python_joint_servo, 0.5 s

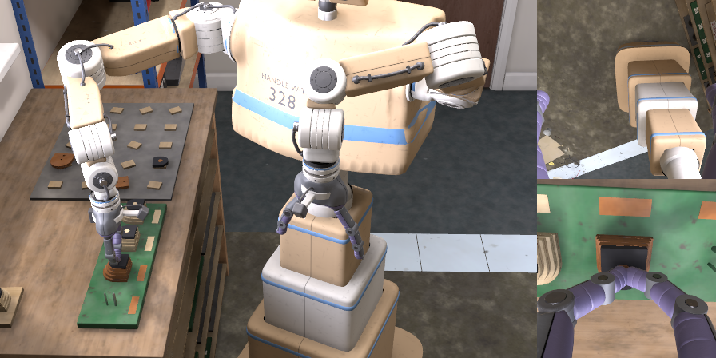R joints 87 43 -106 91 -71 -3 114, 400 -331 873, 1 0 -100, 91 41 1, 0, tips 0 -5 144, 0 4 145. L joints 130 11 -119 88 -72 40 -107, 411 163 1123, 0 0 -100, 0 -100 0, 126, tips 0 75 146, 0 -74 147. Torso joints 552. Base. Camera 1316 558 2022, -69 -38 -61, -46 89 -3
right.servo_j([1.520, 0.742, -1.855, 1.580, -1.239, -0.056, 1.986])
right.gripper.move(0.000)
right.move_thumb(0.000, -0.005, 0.144)
right.move_index(0.000, 0.004, 0.145)
left.servo_j([2.277, 0.195, -2.069, 1.532, -1.262, 0.693, -1.869])
left.gripper.move(0.126)
left.move_thumb(0.000, 0.075, 0.146)
left.move_index(0.000, -0.074, 0.147)
torso.move(0.552)
base.move(0.000, 0.000, 0.000)

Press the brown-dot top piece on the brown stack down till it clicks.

right.servo_j([1.527, 0.754, -1.847, 1.614, -1.255, -0.061, 2.006])
right.gripper.move(0.043)
right.move_thumb(0.000, -0.032, 0.146)
right.move_index(0.000, 0.031, 0.147)
left.servo_j([2.283, 0.200, -2.061, 1.545, -1.265, 0.690, -1.861])
